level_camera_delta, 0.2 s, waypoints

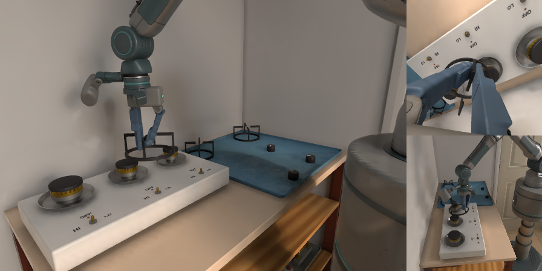R -162 213 652, 0 100 0, -100 0 0, 5. Base. Camera 387, -1 28 96, 100 3 0

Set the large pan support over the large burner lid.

R444499480500499501497 B500500500
